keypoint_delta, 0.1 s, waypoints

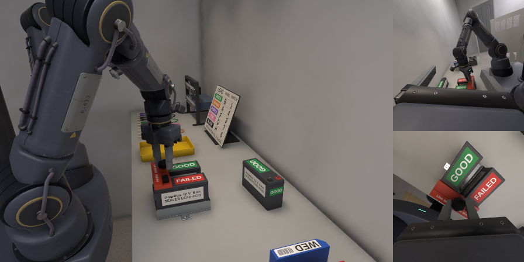R -111 345 662, 0 100 0, 84 0 -55, 32. L -230 92 911, 45 7 -89, -83 39 -39, 110. Camera 484, -1 35 94, 100 4 0

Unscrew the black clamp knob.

R500501499485499504513499500 L500500500500500500500500500
